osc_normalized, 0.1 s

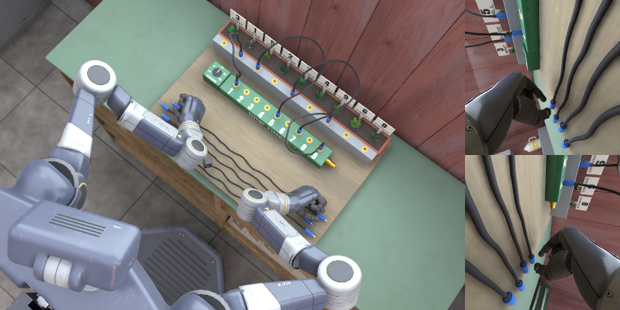R 490 -272 43, 6 -81 -58, 100 8 0, 6, tips 14 32 124, 16 61 126, 6 44 73, -10 40 65, -22 39 59. L 480 246 42, 0 81 -59, -100 0 0, 5, tips 15 -32 124, 15 -61 126, 6 -43 71, -10 -40 65, -22 -40 57. Base. Camera 170 -211 1363, 21 17 -96, 64 -77 1

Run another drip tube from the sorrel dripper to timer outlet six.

[0.001, 0.000, -0.013, 0.000, 0.000, 0.000, 0.91, 0.000, 0.000, 0.000, 0.000, 0.000, 0.000, 0.000, 0.000, 0.000, 0.000, 0.000, 0.000, 0.000, 0.000, 0.000, -0.001, 0.001, -0.015, 0.000, 0.000, 0.000, 0.91, 0.000, 0.000, 0.000, 0.000, 0.000, 0.000, 0.000, 0.000, 0.000, 0.000, 0.000, 0.000, 0.005, 0.001, 0.010, 0.000, 0.000, 0.000]
